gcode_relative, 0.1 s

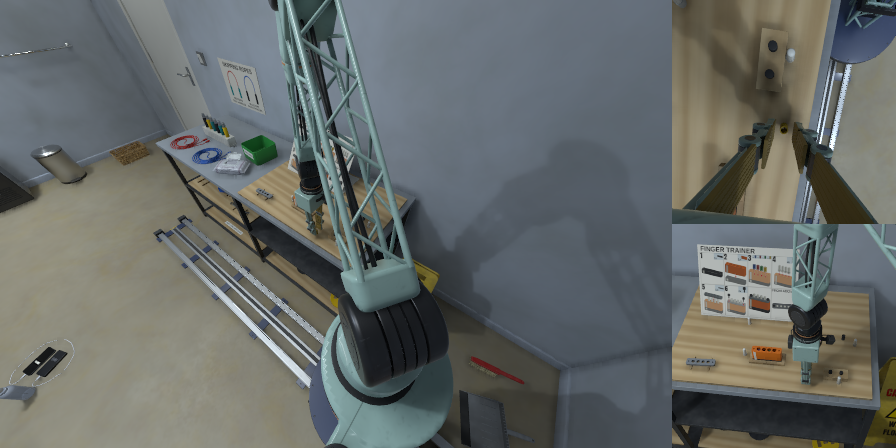R 510 -334 60, 0 0 -100, 0 100 0, 30. Base. Camera 27 148 860, 40 -52 -75, -80 -60 0

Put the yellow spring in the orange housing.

G4 P0
